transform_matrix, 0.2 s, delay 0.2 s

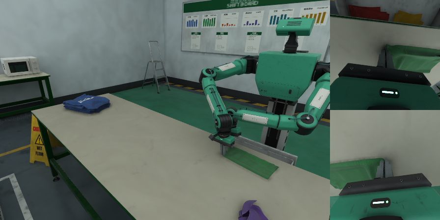R 646 -99 814, -11 6 -99, -9 -99 -5, 3. L 544 -101 815, 10 19 -98, 7 98 20, 2. Base. Camera 1565 293 1459, -68 -64 -37, -69 73 0
right matrix: 0.990 -0.094 -0.106 0.646 -0.088 -0.994 0.061 -0.099 -0.111 -0.051 -0.992 0.814; gripper: 0.003
left matrix: -0.993 0.069 0.099 0.544 0.087 0.978 0.192 -0.101 -0.083 0.199 -0.976 0.815; gripper: 0.002
base: 0.000 0.000 0.000

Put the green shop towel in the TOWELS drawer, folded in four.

right matrix: 0.991 -0.085 -0.100 0.646 -0.077 -0.994 0.081 -0.098 -0.107 -0.073 -0.992 0.822; gripper: 0.000
left matrix: -0.993 0.069 0.098 0.544 0.085 0.981 0.176 -0.098 -0.084 0.183 -0.980 0.825; gripper: 0.004
